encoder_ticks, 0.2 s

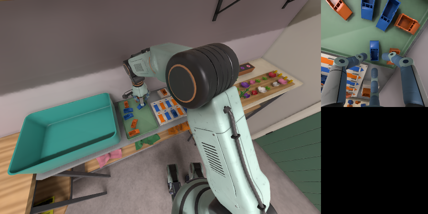R joints -32 32 81 -7 58 26, 470 298 52, 0 0 -100, 99 16 0, 41, tips 0 -28 147, 25 14 147, -25 15 146. Torso joints 174. Camera 50 206 592, 56 -3 -83, -6 -100 0
1684,2413,2968,1968,2707,2347,41,0,-28,147,25,14,147,-25,15,146,174

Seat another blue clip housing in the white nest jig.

1686,2412,2971,1970,2703,2343,42,0,-28,147,25,14,147,-25,15,146,174
